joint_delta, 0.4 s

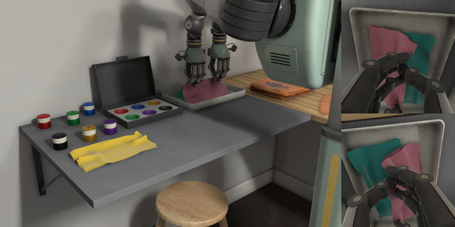R joints 109 26 -123 89 -65 17 -28, 592 -180 81, 0 0 -100, -100 0 0, 0, tips 0 -14 144, 23 -10 141, 0 4 147, -23 -5 145. L joints 107 -7 -124 69 -61 29 -13, 594 -45 82, 0 0 -100, 100 -1 0, 0, tips 0 9 144, 23 9 141, 0 -6 148, -23 7 143. Torso joints 689. Base. Camera -474 875 479, 75 -56 -35, -60 -80 -1

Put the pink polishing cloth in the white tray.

R453457481396527510456500t500523488i500498499m500484492r500492496 L427461493355472499410500t500479488i500501499m500519491r500505497 T503 B500500500
